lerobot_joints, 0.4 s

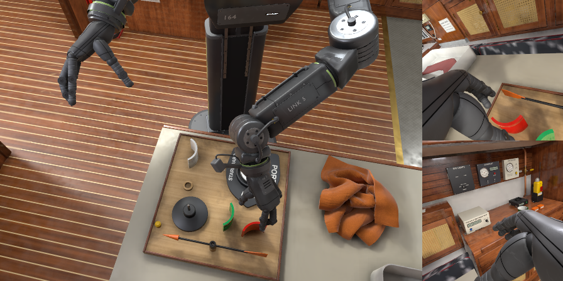R joints 8 120 9 134 -121 66 -33, 483 -347 412, 74 22 -63, 35 -93 10, 81, tips 13 -10 103, 18 89 104, 3 90 105, -11 90 102, -24 88 86. L joints 93 -5 -113 62 62 -69 116, 634 -78 122, 13 -20 -97, -85 -53 0, 54, tips 12 -2 106, 16 -77 108, 4 -60 101, -8 -35 53, -18 -33 47. Torso joints 743. Base. Camera 878 -192 842, -53 5 -85, 11 99 -1
{"right_j1.pos": 8.1, "right_j2.pos": 120.5, "right_j3.pos": 9.2, "right_j4.pos": 134.3, "right_j5.pos": -121.0, "right_j6.pos": 66.0, "right_j7.pos": -32.8, "right_grip.pos": 100, "right_thumb_x.pos": 12.5, "right_thumb_y.pos": -10.4, "right_thumb_z.pos": 103.3, "right_index_x.pos": 17.8, "right_index_y.pos": 89.0, "right_index_z.pos": 104.3, "right_middle_x.pos": 3.3, "right_middle_y.pos": 89.6, "right_middle_z.pos": 105.3, "right_ring_x.pos": -10.6, "right_ring_y.pos": 89.9, "right_ring_z.pos": 102.2, "right_little_x.pos": -23.7, "right_little_y.pos": 87.8, "right_little_z.pos": 85.8, "left_j1.pos": 93.0, "left_j2.pos": -5.2, "left_j3.pos": -112.6, "left_j4.pos": 61.9, "left_j5.pos": 62.0, "left_j6.pos": -68.8, "left_j7.pos": 115.8, "left_grip.pos": 67, "left_thumb_x.pos": 12.1, "left_thumb_y.pos": -1.6, "left_thumb_z.pos": 105.8, "left_index_x.pos": 16.3, "left_index_y.pos": -76.5, "left_index_z.pos": 107.5, "left_middle_x.pos": 3.7, "left_middle_y.pos": -60.2, "left_middle_z.pos": 101.4, "left_ring_x.pos": -8.3, "left_ring_y.pos": -34.6, "left_ring_z.pos": 52.6, "left_little_x.pos": -17.6, "left_little_y.pos": -32.9, "left_little_z.pos": 47.2, "t1.pos": 742.7, "forward.pos": 0.0, "left.pos": 0.0, "turn_left.pos": 0.0}

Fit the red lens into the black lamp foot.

{"right_j1.pos": 8.1, "right_j2.pos": 120.5, "right_j3.pos": 9.2, "right_j4.pos": 134.3, "right_j5.pos": -121.1, "right_j6.pos": 66.0, "right_j7.pos": -32.8, "right_grip.pos": 100, "right_thumb_x.pos": 12.5, "right_thumb_y.pos": -10.3, "right_thumb_z.pos": 103.3, "right_index_x.pos": 17.8, "right_index_y.pos": 89.0, "right_index_z.pos": 104.3, "right_middle_x.pos": 3.3, "right_middle_y.pos": 89.6, "right_middle_z.pos": 105.3, "right_ring_x.pos": -10.6, "right_ring_y.pos": 89.9, "right_ring_z.pos": 102.2, "right_little_x.pos": -23.7, "right_little_y.pos": 87.8, "right_little_z.pos": 85.8, "left_j1.pos": 93.0, "left_j2.pos": -5.2, "left_j3.pos": -112.6, "left_j4.pos": 61.9, "left_j5.pos": 62.0, "left_j6.pos": -68.8, "left_j7.pos": 115.8, "left_grip.pos": 100, "left_thumb_x.pos": 12.9, "left_thumb_y.pos": 11.1, "left_thumb_z.pos": 102.9, "left_index_x.pos": 19.8, "left_index_y.pos": -89.4, "left_index_z.pos": 104.3, "left_middle_x.pos": 5.1, "left_middle_y.pos": -89.5, "left_middle_z.pos": 104.7, "left_ring_x.pos": -8.3, "left_ring_y.pos": -34.7, "left_ring_z.pos": 54.2, "left_little_x.pos": -17.5, "left_little_y.pos": -32.5, "left_little_z.pos": 49.6, "t1.pos": 742.7, "forward.pos": 0.0, "left.pos": 0.0, "turn_left.pos": 0.0}
